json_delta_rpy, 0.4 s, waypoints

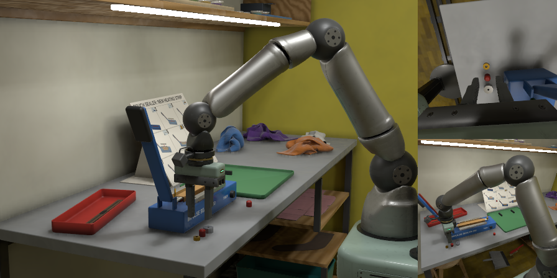R 433 320 61, 0 -1 -100, 100 0 0, 33. Camera -116 1472 452, 41 -90 -17, -91 -42 1

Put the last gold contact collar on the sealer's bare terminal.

{"arm": {"position": {"x": -1.1, "y": 17.4, "z": -16.1}, "rotation": {"roll": 0.2, "pitch": -0.1, "yaw": 0.0}}}
